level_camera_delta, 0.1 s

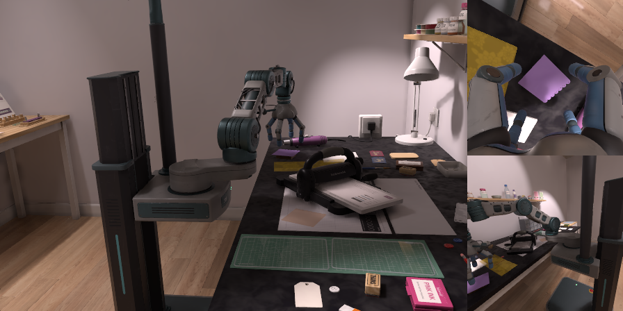R 207 448 1842, 2 100 3, 46 -4 89, 122, tips 0 -70 158, 70 0 158, 0 70 158, -70 0 158. Base. Camera 534, -1 27 96, 100 5 0

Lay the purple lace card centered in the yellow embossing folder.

R499510503497498503501t500500500i501500500m500501500r499500500
